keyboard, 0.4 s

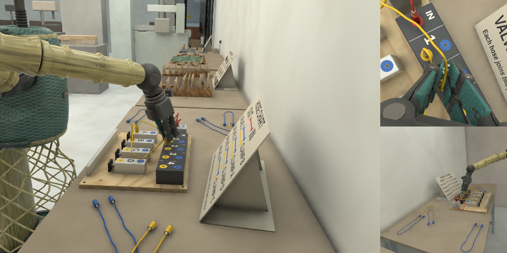R -60 387 1027, 30 91 28, 68 0 -73, 12. Base. Camera 501, 1 33 94, 100 -3 0

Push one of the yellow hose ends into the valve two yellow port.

> a4 s9 x5
